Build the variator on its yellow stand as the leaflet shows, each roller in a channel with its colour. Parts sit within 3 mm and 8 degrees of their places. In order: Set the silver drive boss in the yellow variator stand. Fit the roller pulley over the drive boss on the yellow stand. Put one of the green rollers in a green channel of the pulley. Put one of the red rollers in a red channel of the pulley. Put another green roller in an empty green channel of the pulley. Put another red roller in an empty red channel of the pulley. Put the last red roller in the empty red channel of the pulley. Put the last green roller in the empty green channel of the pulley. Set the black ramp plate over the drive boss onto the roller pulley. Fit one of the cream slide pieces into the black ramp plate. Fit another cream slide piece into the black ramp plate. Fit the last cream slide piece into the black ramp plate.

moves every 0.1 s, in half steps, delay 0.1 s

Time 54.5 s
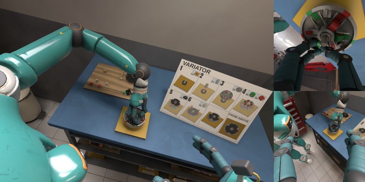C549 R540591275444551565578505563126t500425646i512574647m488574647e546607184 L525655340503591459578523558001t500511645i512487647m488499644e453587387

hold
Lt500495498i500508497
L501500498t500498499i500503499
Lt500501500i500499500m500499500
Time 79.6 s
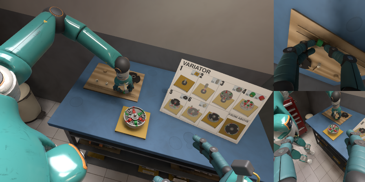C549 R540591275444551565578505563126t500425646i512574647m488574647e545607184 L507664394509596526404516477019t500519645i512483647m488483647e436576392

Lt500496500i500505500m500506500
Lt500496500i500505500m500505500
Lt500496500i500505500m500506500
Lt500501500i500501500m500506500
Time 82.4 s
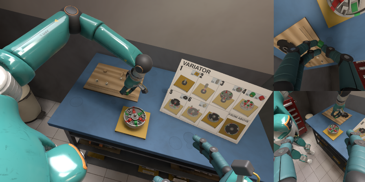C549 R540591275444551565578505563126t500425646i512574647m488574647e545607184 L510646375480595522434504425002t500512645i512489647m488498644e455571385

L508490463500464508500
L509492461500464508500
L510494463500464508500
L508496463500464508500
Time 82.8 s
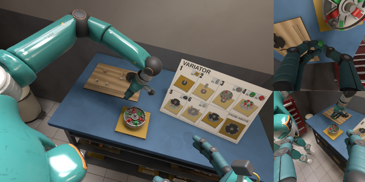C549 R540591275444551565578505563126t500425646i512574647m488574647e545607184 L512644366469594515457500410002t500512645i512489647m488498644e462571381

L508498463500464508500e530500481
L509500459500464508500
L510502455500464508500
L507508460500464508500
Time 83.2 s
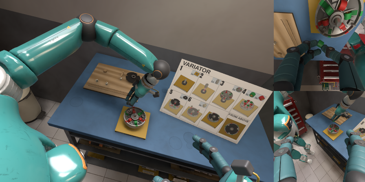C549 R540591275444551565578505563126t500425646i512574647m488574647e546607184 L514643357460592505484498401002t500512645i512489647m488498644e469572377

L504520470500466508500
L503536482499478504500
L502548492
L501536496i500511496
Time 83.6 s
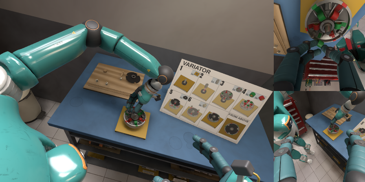C549 R540591274444551565578505563126t500425646i512574647m488574647e546607184 L515647350456590495507498400002t500512645i512489647m488498644e473576375

L501516498500500500500
hold
hold
L500504500
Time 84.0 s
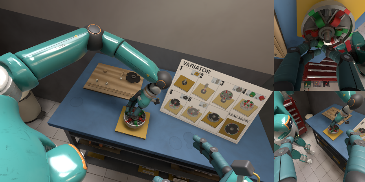C549 R540591274444551565578505563126t500425646i512574647m488574647e546607184 L515652350456590494508498400002t500513645i512489647m488498644e474579374

L502506501
L500508500502500499500
L500508500504500499500
L500506500507500498500
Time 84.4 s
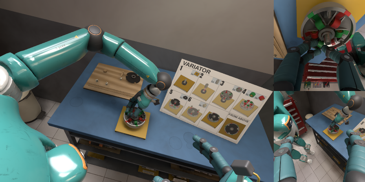C549 R540591275444551565578505563126t500425646i512574647m488574647e546607184 L516654350456590496508499400002t500513645i512489647m488498644e474579374

L500504500512500495500
L499504498519500493500
L497504495525500492500
L498504493527500491500
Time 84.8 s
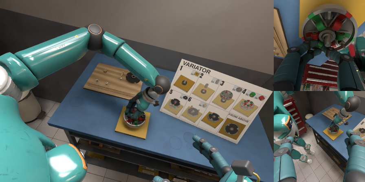C549 R540591274444551565578505563126t500425646i512574647m488574647e546607184 L516655350460591506508510401002t500513645i512489647m488498644e475578374

L498504493525500490500
L497502495516500494500
hold
hold
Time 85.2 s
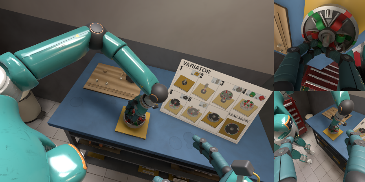C549 R540591274444551565578505563126t500425646i512574647m488574647e546607184 L515655349464591520509525403002t500513645i512489647m488498644e476576372

Lt500496499i500509497
L498500499t500499500i500503499
Lt500501500i500499500m500499500
Lt500502500i500498500m500497500
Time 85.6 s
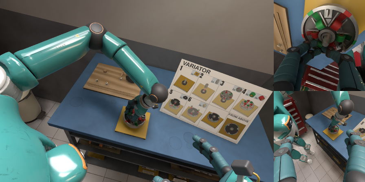C549 R540591275444551565578505563126t500425646i512574647m488574647e546607184 L515655349464591520508524403003t500513645i512489647m488498644e476575372

Lt500504500i500496500m500496500
L499500502
L499494502
L499486502t500503500i500496500
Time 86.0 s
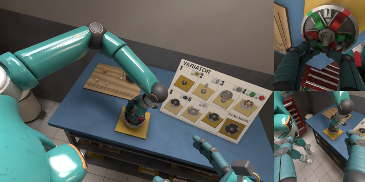C549 R540591275444551565578505563126t500425646i512574647m488574647e546607184 L515655349464591520508524403007t500515645i512488647m488495644e476575372

L500472500
L500462500t500498500i500496501
L499462502t500498500m500494501
L499470502i500500501m500493502e497478497
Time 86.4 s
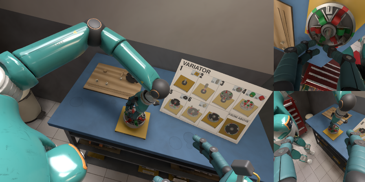C549 R540591275444551565578505563126t500425646i512574647m488574647e546607184 L515648349464591520509524403010t500516645i512484647m488494644e475572372

L500484500i500501499m500492502
Lt500501500i500502499
hold
L500500500
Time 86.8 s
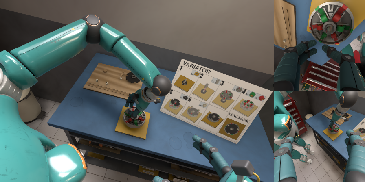C549 R540591274444551565578505563126t500425646i512574647m488574647e545607184 L515645349464591520508524403013t500516645i512485647m488487646e475569372

B501500499
B505498489
B511494473
Lm500499501 B516491461
B516492463
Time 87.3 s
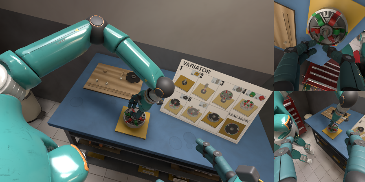C549 R542591271446551567580505560126t500425646i512574647m488574647e545607180 L520645346465591521505524403014t500516645i512485647m488486646e481569371

B511495476
hold
hold
hold
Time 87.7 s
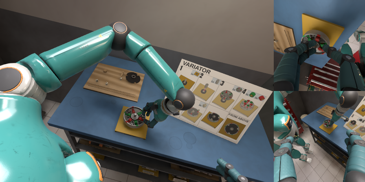C549 R550591262451551571584505553126t500425646i512574647m488574647e545607172 L534645339466591524497524403014t500516645i512485647m488485647e496570366

hold
hold
hold
hold
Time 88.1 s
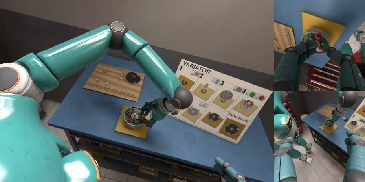C549 R549591263451551571584505554126t500425646i512574647m488574647e544607172 L532645339466591523498524403014t500516645i512485647m488485647e495570367

L493500542497504497500t500505501i500496500m500495500
L487502584493506494500t500513501i500487500m500487500
L484504602491506493500
L484504603491508493500
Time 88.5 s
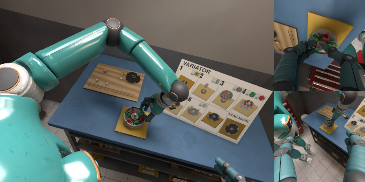C549 R549591262451551571584505554126t500425646i512574647m488574647e544607172 L531645348469592522496522403022t500520646i512481647m488481647e489569372

L485502600493508494500
L485502598493508494500
L485504600493508494500e444496530
L483506599493508494500e449496525
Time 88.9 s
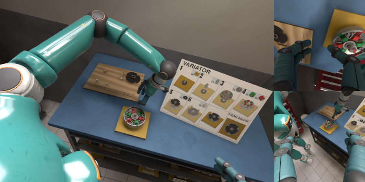C549 R549591263451551571584505554126t500425646i512574647m488574647e544607172 L527646370474595518491516402040t500529646i512472647m488472647e475570383

L485508600491506493500
L485510598491506495500
L485508600493508494500
R500500500 L485510600493508494500
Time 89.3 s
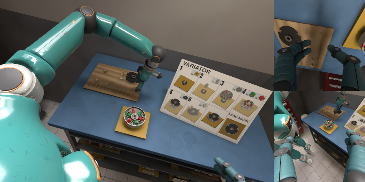C549 R549591263451551571584505554126t500425646i512574647m488574647e544607172 L523648392479597513487510401040t500529646i512472647m488472647e465570388

L485512598493508494500
L485512598493508494500
L487516594493508494500
L488524582493506494500
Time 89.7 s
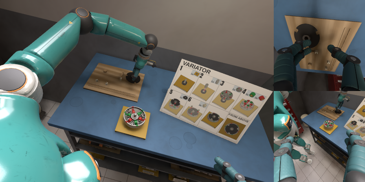C549 R549591263451551571584505554126t500425646i512574647m488574647e544607172 L520650414484598509481506402040t500529646i512472647m488472647e460573390

L492542552495504496500
L496552524499502498500
L500538506
L499516502
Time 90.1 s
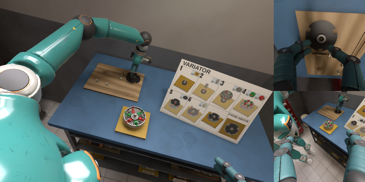C549 R549591263451551571584505554126t500425646i512574647m488574647e544607172 L518658426487599505478503402040t500529646i512472647m488472647e462580390

L500504500
hold
hold
L509494490502502501500
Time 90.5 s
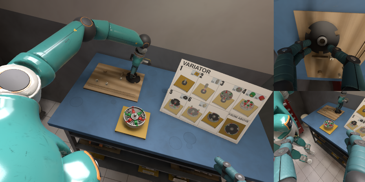C549 R549591263451551571584505554126t500425646i512574647m488574647e544607172 L518660426488599506478503402040t500529646i512472647m488472647e462581390

L515490483502502499500e505486497
L512494487501502498500
L504502495
hold
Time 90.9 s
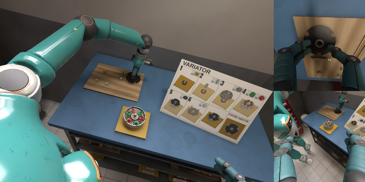C549 R549591263451551571584505554126t500425646i512574647m488574647e544607172 L520659424488599507477504403040t500529646i512472647m488472647e463579390

hold
hold
hold
L500516500t500494500i500505500m500506500
L500528500
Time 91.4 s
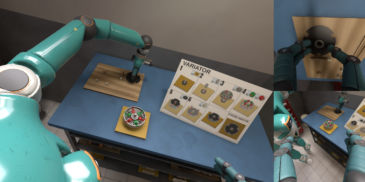C549 R549591263451551571584505554126t500425646i512574647m488574647e544607172 L520660424489599507477504403040t500529646i512472647m488472647e463579390

L500524500t500494500i500505500m500506500
L500512500502500501500t500494500i500505500m500506500
Lt500494500i500505500m500506500
L499506502t500494500i500505500m500506500
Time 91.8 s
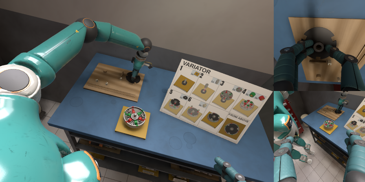C549 R549591262451551571584505554126t500425646i512574647m488574647e544607172 L520663424488599507477505403027t500523646i512478647m488479647e464581390

Lt500494500i500505500m500506500
Lt500494499i500505500m500501499
Lt500499499i500505500
Lt500496498i500502499m500505498
Lt500493498i500505498m500509498
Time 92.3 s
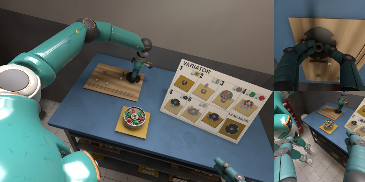C549 R549591263451551571584505554126t500425646i512574647m488574647e544607172 L520663424488599507477504403020t500519645i512483647m488481647e464581390

Lt500488496i500507497m500511497
Lt500487496i500508497m500511497
Lt500488496
hold
L499502502
L498494499
L500468494500502500500
L505442483500506500500
